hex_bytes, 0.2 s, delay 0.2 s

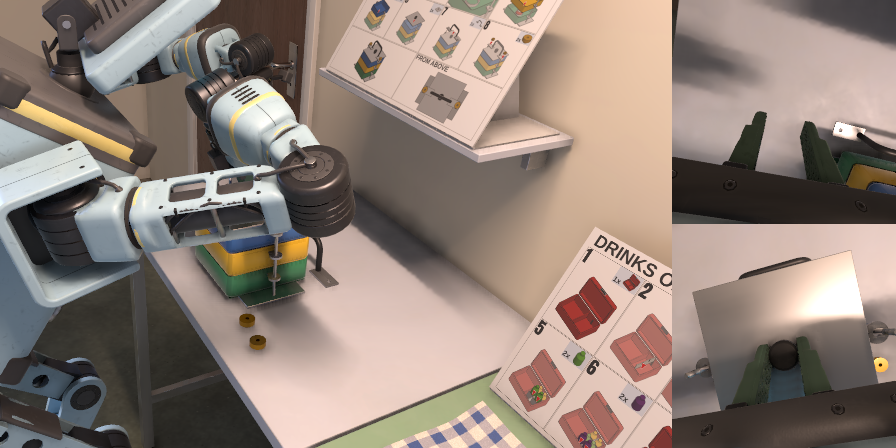R -105 541 1090, 31 93 20, 52 1 -85, 27. L -107 554 1359, 16 98 11, 57 0 -82, 36. Base. Camera 711, 4 48 88, 100 -9 0

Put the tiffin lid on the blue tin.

800800800800800800919800800800800800800AB5800800800
